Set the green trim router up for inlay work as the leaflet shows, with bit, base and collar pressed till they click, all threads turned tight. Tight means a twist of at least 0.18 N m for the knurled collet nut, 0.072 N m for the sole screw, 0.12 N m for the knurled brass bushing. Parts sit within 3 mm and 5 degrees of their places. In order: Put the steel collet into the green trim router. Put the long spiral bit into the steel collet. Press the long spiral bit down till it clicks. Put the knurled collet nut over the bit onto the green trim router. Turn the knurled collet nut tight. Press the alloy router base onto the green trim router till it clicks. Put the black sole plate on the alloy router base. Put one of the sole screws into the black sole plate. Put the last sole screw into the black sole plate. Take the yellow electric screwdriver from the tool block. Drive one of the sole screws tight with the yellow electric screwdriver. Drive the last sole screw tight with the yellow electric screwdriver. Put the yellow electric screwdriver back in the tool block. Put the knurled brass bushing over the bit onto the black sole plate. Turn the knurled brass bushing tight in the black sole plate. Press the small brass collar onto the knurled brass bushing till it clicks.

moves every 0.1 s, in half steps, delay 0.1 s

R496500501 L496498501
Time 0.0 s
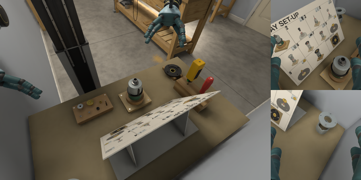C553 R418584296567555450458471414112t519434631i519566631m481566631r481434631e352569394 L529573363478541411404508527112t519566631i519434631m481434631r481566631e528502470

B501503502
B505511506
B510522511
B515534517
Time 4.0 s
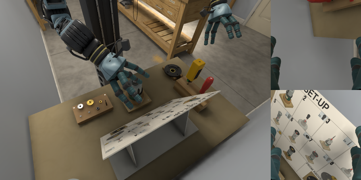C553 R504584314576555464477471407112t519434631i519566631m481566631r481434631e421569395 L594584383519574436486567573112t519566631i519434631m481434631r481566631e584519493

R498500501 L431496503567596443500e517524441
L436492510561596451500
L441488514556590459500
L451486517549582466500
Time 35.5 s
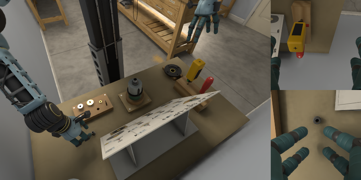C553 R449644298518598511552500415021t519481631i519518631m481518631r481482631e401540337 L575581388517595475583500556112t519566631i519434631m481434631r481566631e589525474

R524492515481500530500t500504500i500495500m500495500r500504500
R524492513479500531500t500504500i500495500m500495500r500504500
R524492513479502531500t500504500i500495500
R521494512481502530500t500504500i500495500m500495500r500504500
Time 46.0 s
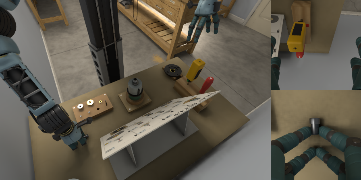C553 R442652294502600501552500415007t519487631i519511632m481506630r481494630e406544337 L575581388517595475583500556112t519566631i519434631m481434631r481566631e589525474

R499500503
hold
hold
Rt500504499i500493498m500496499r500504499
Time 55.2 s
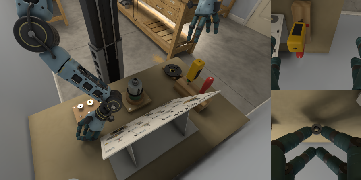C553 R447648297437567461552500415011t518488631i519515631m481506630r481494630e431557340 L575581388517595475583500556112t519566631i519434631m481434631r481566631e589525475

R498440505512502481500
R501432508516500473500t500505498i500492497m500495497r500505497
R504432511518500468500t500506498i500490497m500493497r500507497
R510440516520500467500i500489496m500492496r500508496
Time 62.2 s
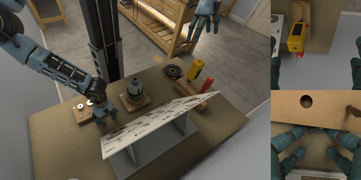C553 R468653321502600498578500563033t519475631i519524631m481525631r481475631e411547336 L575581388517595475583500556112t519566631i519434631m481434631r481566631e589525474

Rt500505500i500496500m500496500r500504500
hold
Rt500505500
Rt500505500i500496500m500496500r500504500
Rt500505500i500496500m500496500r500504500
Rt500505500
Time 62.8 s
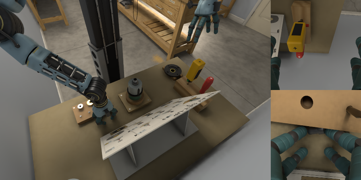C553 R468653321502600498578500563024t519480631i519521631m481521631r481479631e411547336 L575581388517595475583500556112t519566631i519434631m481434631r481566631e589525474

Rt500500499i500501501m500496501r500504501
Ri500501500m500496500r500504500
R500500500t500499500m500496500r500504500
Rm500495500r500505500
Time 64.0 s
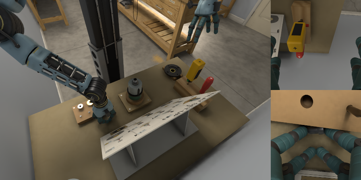C553 R468653321502600498578500563024t519481631i519521631m481507631r481493631e412547336 L575581388517595475583500556112t519566631i519434631m481434631r481566631e589525474

Rt500507498i500489497m500491495r500509495
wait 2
R501498502
R501496502
R502494499
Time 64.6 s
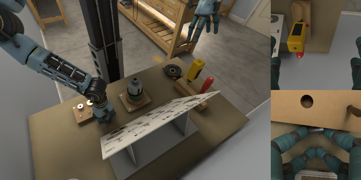C553 R468653321502600498578500563019t519483630i519518631m481506630r481494630e412547336 L575581388517595475583500556112t519566631i519434631m481434631r481566631e589525474

R502494495
R506494492
R509496490
hold
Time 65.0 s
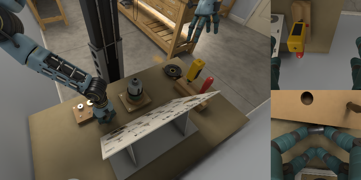C553 R469652320502600498578500563019t519483630i519518631m481506630r481494630e412547336 L575581388517595475583500556112t519566631i519434631m481434631r481566631e589525474

R503498497
hold
hold
hold
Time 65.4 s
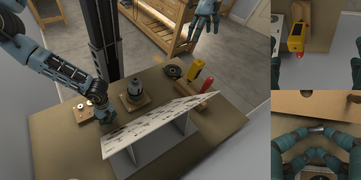C553 R470652319502600498578500563019t519483630i519518631m481506630r481494630e413547336 L575581388517595475583500556112t519566631i519434631m481434631r481566631e589525474

R488498489499504498500
R477498476499510498500
R461496461498516501500
R454496453498520501500
R447496451500520500500
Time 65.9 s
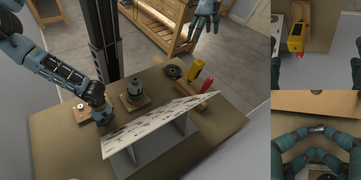C553 R467652316502600497581500559019t519483630i519518631m481506630r481494630e411546335 L575581388517595475583500556112t519566631i519434631m481434631r481566631e589525474

R444498450500520500500
R440498451500518500500
R439498454498516501500
R444500450498514501500
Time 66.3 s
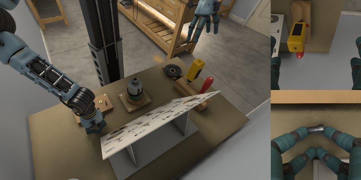C553 R458652307502600497587500550019t519483630i519518631m481506630r481494630e408543335 L575581388517595475583500556112t519566631i519434631m481434631r481566631e589525475

R452500447498512501500
R465502449
R480502456500504500500
R492502471
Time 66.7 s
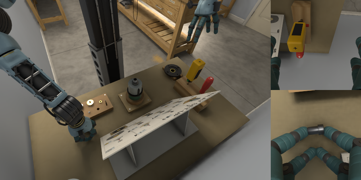C553 R449652298501600497590500543019t519483630i519518631m481506630r481494630e407542334 L575581388517595475583500556112t519566631i519434631m481434631r481566631e589525474

hold
hold
hold
hold
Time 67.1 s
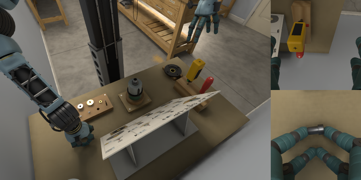C553 R448652294502600497591500542019t519483630i519518631m481506630r481494630e409542334 L575581388517595475583500556112t519566631i519434631m481434631r481566631e589525474

R499500503
R499502503
hold
hold
hold
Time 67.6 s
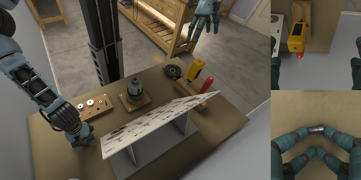C553 R448653295502600497591500543019t519483630i519518631m481506630r481494630e409543334 L575581388517595475583500556112t519566631i519434631m481434631r481566631e589525474

Rt500504499i500494498m500494497r500506497
Rt500501499i500498499m500498499r500502499
Rt500499500i500501500m500501500r500499500
Rt500497500i500503500m500503500r500497500
Rt500495500i500505500m500505500r500495500
R501500502t500490500i500509500m500516500r500484500
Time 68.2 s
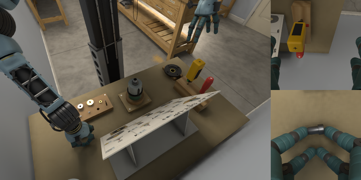C553 R448653295502600497590500543022t519481630i519519631m481508631r481492631e409543334 L575581388517595475583500556112t519566631i519434631m481434631r481566631e589525474

Rt500493500i500505500
Rt500498500i500501500
Rt500502501m500506500r500494500
hold
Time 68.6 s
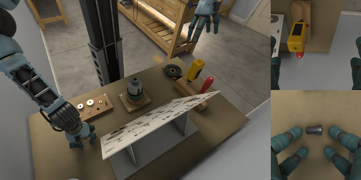C553 R448653295502600497590500543036t519473630i519526631m481521631r481479631e409543334 L575581388517595475583500556112t519566631i519434631m481434631r481566631e589525474

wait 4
R499498503
R499494503
R499490503
R499482503
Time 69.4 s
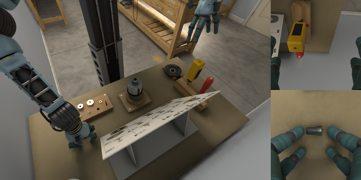C553 R448653295501600497591500543032t519476631i519524631m481524631r481476631e409543334 L575581388517595475583500556112t519566631i519434631m481434631r481566631e589525474

R499476503
R498470501
R500468500
R501474502
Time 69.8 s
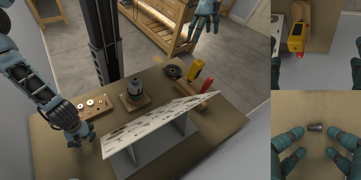C553 R448649295501600497591500542032t519476631i519524631m481524631r481476631e407540333 L575581388517595475583500556112t519566631i519434631m481434631r481566631e589525474

hold
hold
hold
hold
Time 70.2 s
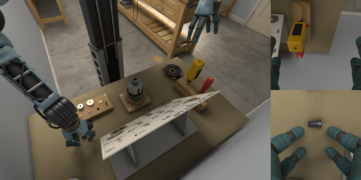C553 R448646295502600497591500543032t519476631i519524631m481524631r481476631e405538333 L575581388517595475583500556112t519566631i519434631m481434631r481566631e589525474

R498494501497518499500t500502500i500498500m500497500r500503500
R496488501496536499500t500506498i500492498m500492498r500508498e492488496
R492482501492556496500t500502500i500498500m500498500r500502500
R491480503489568498500t500505499i500494499m500494499r500506499
R489480504482574498500t500499501i500502501m500502501r500498501
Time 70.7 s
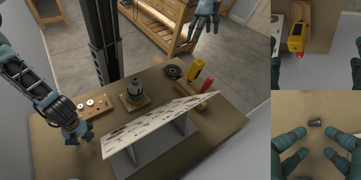C553 R448645294501600494596500527024t519480630i519520630m481519630r481481630e404537332 L575581388517595475583500556112t519566631i519434631m481434631r481566631e589525474

R490480508478576499500
R490484508475576502500
R493486509474574505500
R495490510473574507500
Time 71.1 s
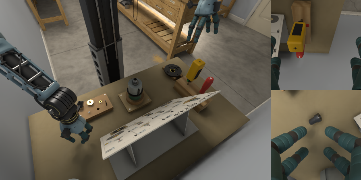C553 R446642295497599484599500485026t519479631i519521631m481520631r481480631e401534333 L575581388517595475583500556112t519566631i519434631m481434631r481566631e589525474

R496494512470574512500
R498498511470574517500
R500502513471572521500
R502506512473570524500
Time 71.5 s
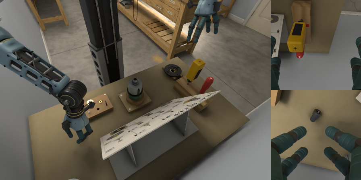C553 R445641296481594473583501445026t519479631i519521631m481521631r481479631e402539335 L575581388517595475583500556112t519566631i519434631m481434631r481566631e589525474

R504510511472568529500
R507518513470554536500
R508522512468538543500
R510522511473520543500
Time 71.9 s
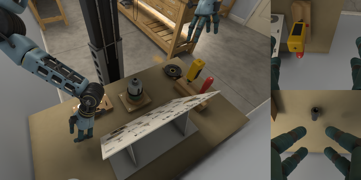C553 R444642297456585470556500417026t519479631i519521631m481521631r481479631e412550338 L575581388517595475583500556112t519566631i519434631m481434631r481566631e589525474

R510516509477508538500
R506510506
hold
hold
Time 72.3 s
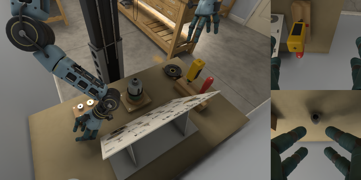C553 R446645299436568464549500413026t519479631i519521631m481521631r481479631e427558342 L575581388517595475583500556112t519566631i519434631m481434631r481566631e589525474

R499500503
hold
hold
R501506502
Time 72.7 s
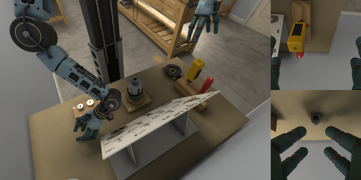C553 R446645299436567464549500413026t519479631i519521631m481521631r481479631e428558342 L575581388517595475583500556112t519566631i519434631m481434631r481566631e589525475

R500514500
R498522501
R498522501498500501500
R499520503
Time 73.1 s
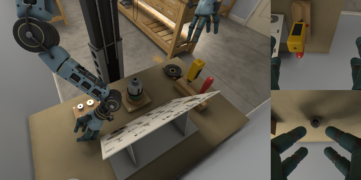C553 R446647298436567464549500413026t519479631i519521631m481521631r481479631e430559342 L575581388517595475583500556112t519566631i519434631m481434631r481566631e589525474

R499514503
hold
hold
hold
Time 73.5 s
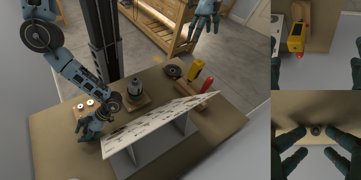C553 R446650299435567463549499413026t518479631i519521631m481521631r481479631e432560344 L575581388517595475583500556112t519566631i519434631m481434631r481566631e589525474

hold
Rt500505500i500496500m500495500r500505500
hold
Ri500495500
Rt501505500i500495500m500495500r500505500
